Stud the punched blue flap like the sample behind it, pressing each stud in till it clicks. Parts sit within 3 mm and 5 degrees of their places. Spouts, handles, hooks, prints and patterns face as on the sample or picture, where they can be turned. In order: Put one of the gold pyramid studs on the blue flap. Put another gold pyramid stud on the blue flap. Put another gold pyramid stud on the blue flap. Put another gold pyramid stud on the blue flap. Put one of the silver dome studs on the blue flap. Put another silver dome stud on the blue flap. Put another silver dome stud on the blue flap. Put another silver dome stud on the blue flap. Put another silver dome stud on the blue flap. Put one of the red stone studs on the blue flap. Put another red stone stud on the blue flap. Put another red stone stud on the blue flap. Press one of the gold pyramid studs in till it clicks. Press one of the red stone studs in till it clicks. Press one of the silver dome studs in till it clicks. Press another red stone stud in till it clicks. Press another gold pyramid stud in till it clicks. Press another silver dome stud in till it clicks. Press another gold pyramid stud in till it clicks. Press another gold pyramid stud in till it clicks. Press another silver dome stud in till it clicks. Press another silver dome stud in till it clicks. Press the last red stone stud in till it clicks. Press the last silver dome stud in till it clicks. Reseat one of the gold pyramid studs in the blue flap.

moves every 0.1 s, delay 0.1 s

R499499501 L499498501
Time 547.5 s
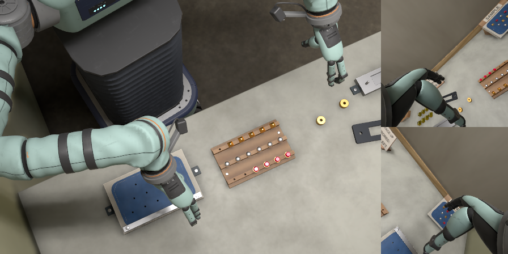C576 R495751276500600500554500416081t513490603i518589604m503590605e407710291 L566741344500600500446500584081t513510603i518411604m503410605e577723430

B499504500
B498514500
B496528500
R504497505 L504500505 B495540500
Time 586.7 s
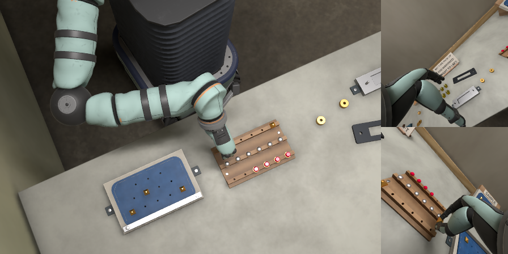C576 R517799309500600500540500408002t513528604i513549605m506537556e435756326 L606741379500600500445500584081t513510603i518411604m503410605e617723465

R451499474m500500498
R451499474
R451500475
R453502476
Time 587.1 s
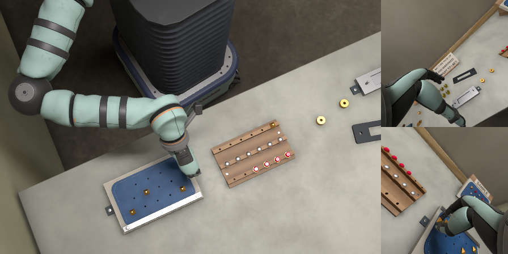C576 R496799298500600500540500408002t513528604i513549605m506537554e414750330 L606741379500600500445500584081t513510603i518411604m503410605e617723465

R460504479
R470506484
R482508491
R492507497
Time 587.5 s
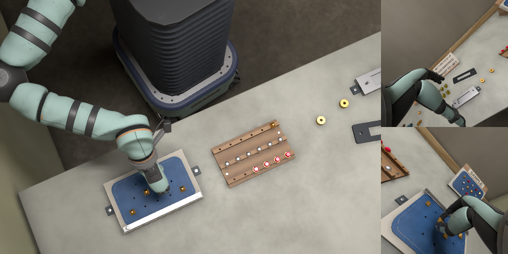C576 R480802289500600500540500408002t513528604i513549605m506537553e402744336 L605741379500600500445500584081t513510603i518411604m503410605e617723465

R497504500
R499501501
R500500501
hold
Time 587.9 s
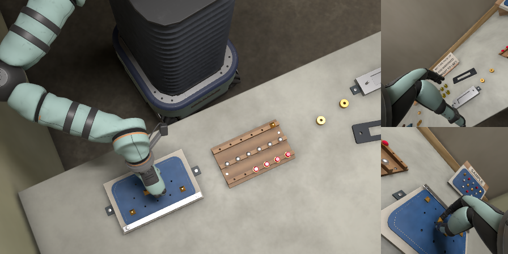C576 R479804288499600500540500408002t513528604i513549605m506537553e401745337 L606741379500600500445500584081t513510603i518411604m503410605e617723465

hold
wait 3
R501498502
hold
hold
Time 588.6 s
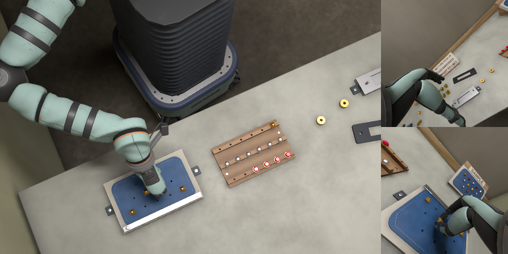C576 R479804288499600500540500408002t513528604i513549605m506537553e401745337 L606741379500600500445500584081t513510603i518411604m503410605e617723465

hold
R500500501
R500501501
R500502501
R499503501t502511497m500501499
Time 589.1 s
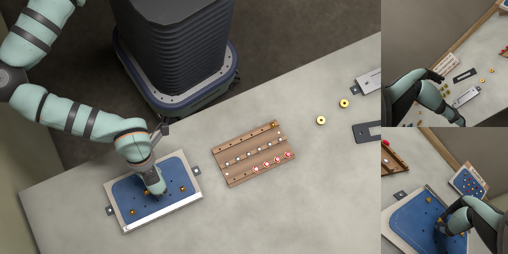C576 R479805288499600500540500408002t513528604i513549605m506537553e402745336 L606741379500600500445500584081t513510603i518411604m503410605e617723465

R499502501
R500501501
R500500501
hold
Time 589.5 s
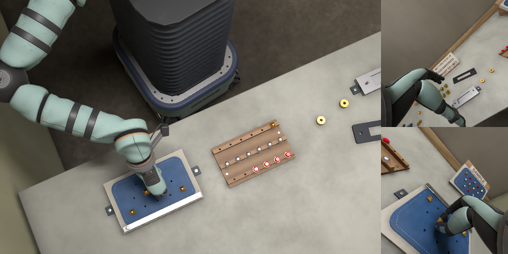C576 R479807288499600500540500408003t513528604i513549605m506538553e402746336 L606741379500600500445500584081t513510603i518411604m503410605e617723465

hold
Rt501508498i501492498
Rt500503499i500497499
Rt500499500i500501500
Rt500499500
Rt500498500i500502500
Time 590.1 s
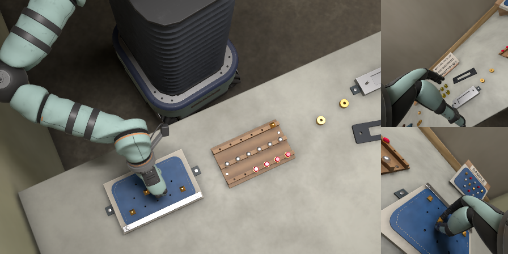C576 R479807288499600500540500408004t513527605i513550606m506538552e402746336 L606741379500600500445500584081t513510603i518411604m503410605e617723465

Rt500498500i500502500
Rt500496500i500504500
Rt500497500m500500502
Rm500499506
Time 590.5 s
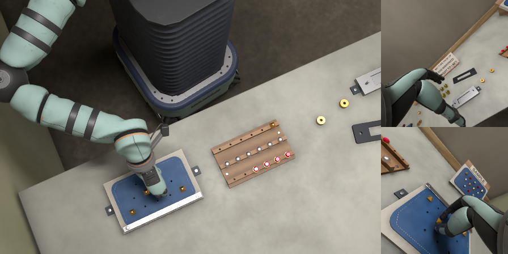C576 R479807288499600500540500408008t513525605i513553606m506538552e402746336 L606741379500600500445500584081t513510603i518411604m503410605e617723465

Rm499499507
Rm499499506
Rm500500504
Rm500500502
